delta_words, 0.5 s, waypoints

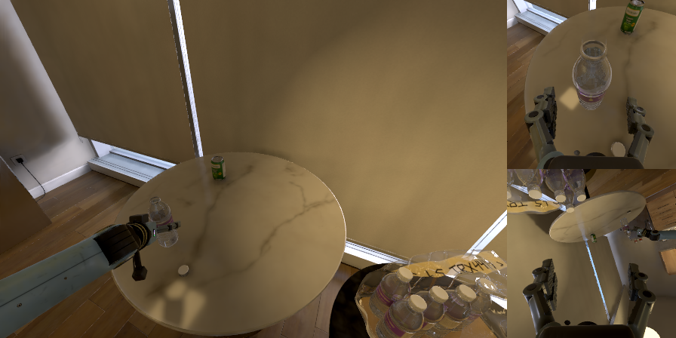R 484 292 136, -63 44 63, -77 -25 -59, 104. L -292 487 427, -9 63 77, 99 0 12, 102. Head 25 33. Camera 1351, 0 55 84, 100 0 0

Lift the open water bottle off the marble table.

R up 1 near 1 L left 5 down 12 away 50 tipaway 0 close 14 E501500
